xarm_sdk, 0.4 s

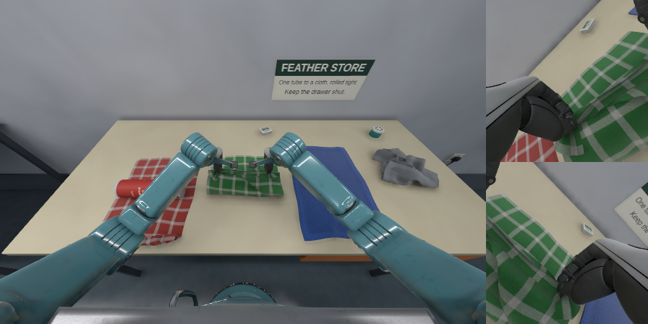R 525 -95 888, -5 0 -100, 100 0 -5, 0, tips 15 45 122, 20 56 125, 4 53 124. L 524 94 887, -5 0 -100, -100 0 5, 0, tips 17 -46 122, 19 -57 125, 5 -52 123. Base. Head 0 49. Camera 142 0 1372, 66 0 -75, 0 -100 0
right.set_servo_cartesian([524.8, -94.7, 887.7, -177.1, 0.1, 90.0])
right.set_gripper_position(0)
right.move_thumb(14.5, 45.3, 122.0)
right.move_index(20.2, 55.9, 124.7)
right.move_middle(4.0, 53.3, 123.6)
left.set_servo_cartesian([524.3, 94.3, 887.5, 177.1, 0.0, -89.9])
left.set_gripper_position(0)
left.move_thumb(16.6, -46.2, 122.1)
left.move_index(19.4, -57.3, 125.2)
left.move_middle(4.7, -51.7, 122.8)
base.move(0.0, 0.0, 0.0)
head.move(0.1, 48.8)

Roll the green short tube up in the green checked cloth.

right.set_servo_cartesian([540.6, -95.4, 871.9, -174.8, 0.2, 90.0])
right.move_thumb(18.6, 69.3, 109.1)
right.move_index(19.7, 36.8, 115.5)
right.move_middle(4.5, 46.8, 120.3)
left.set_servo_cartesian([539.9, 94.8, 870.6, 174.8, 0.1, -89.9])
left.move_thumb(19.5, -70.5, 109.2)
left.move_index(19.8, -36.6, 115.1)
left.move_middle(5.0, -45.2, 119.7)
